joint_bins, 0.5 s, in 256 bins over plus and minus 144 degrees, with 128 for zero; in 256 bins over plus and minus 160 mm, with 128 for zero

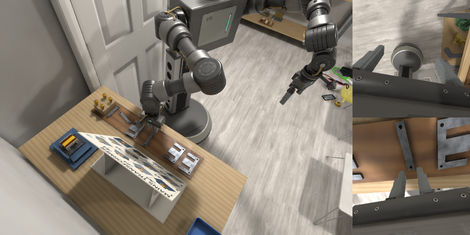R joints 96 3 116 127 65 -11 23, 319 -480 50, 0 0 -100, -86 -50 0, 25. L joints 118 -2 -120 63 -75 39 153, 612 70 280, 0 0 -100, 0 -100 0, 110. Torso joints 747. Base. Camera 785 -710 901, -45 36 -82, 54 84 7

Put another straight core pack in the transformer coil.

128 128 128 128 128 128 128 57 128 128 128 128 128 128 128 255 127 128 128 128
